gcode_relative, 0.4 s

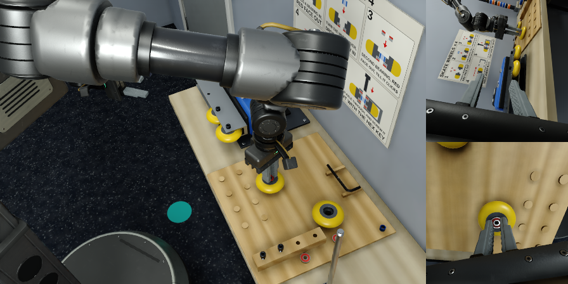R 351 -464 789, 0 0 -100, -95 32 0, 13. L 409 -39 882, 13 -99 0, 0 0 -100, 46. Camera -185 -747 1605, 52 43 -74, 51 -85 -13

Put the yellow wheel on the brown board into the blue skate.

T1 G91 G1 X0.1 Y0.6 Z-6.6
